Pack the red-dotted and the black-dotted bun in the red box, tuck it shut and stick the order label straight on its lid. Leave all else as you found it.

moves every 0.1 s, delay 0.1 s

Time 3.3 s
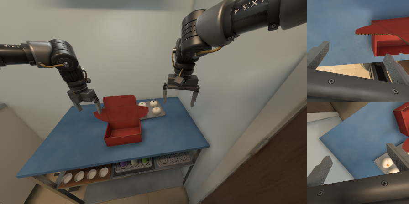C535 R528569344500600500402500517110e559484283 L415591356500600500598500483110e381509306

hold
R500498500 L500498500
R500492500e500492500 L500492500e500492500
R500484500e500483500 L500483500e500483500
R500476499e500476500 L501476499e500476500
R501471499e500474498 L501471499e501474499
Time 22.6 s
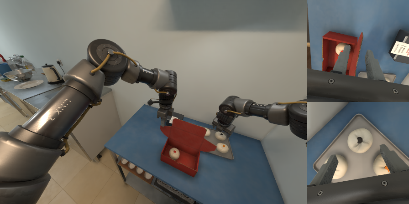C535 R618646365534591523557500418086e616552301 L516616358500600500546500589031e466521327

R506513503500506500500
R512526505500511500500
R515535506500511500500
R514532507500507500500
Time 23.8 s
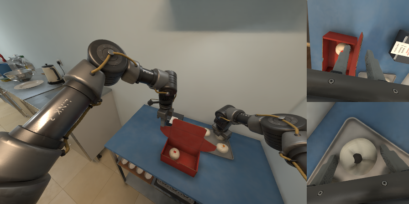C535 R626664369537591518545500411086e609570305 L516617358500600500546500589031e466521327

hold
hold
hold
hold
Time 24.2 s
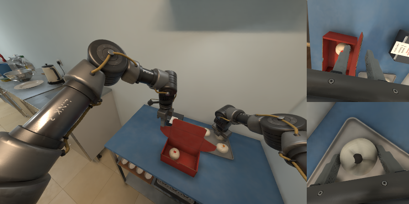C535 R626664369537591518545500411066e609570305 L516617358500600500546500589031e466521327

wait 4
R500500499
R501500499
R501499499
hold
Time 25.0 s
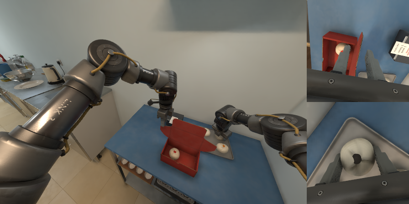C535 R626664369537591518545500411060e609570305 L516617358500600500546500589031e466521327

hold
hold
R500482500
R500464498
R497450493
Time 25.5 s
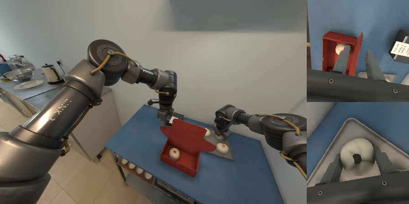C535 R626663369537591518545500411060e610568304 L516617358500600500546500589031e466521327

R493451483500500501500
R486461466499500501500
R480475451499500502500e531473477
R476487441e526473478
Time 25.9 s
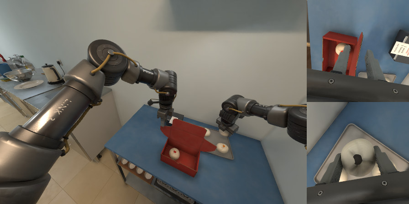C535 R624644363536592518545500411060e619555299 L516617358500600500546500589031e466521327

R475492437499500501500e520476481
R473495435498500501500e514478485
R473496436498500502500e510481488
R473495437e502478494
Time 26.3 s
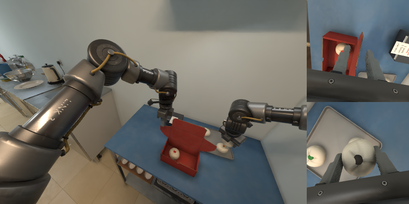C535 R614640339534592518545501411060e628545292 L516617358500600500546500589031e466521327

R472496437498501502500e495481500
R464496443498500502500e480479512
R455497452498500502500e465482524
R444498470e448488536
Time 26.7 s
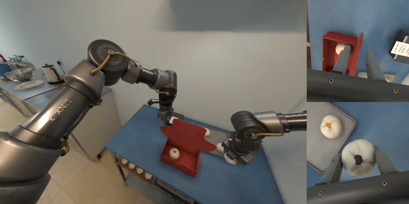C535 R602638316532593518545501411060e626537292 L516617358500600500546500589031e466521327

R437500487497501501500e437495539
R433502505497500502500e429491535
R435503519e431490528
R439504530499500502500e440495520
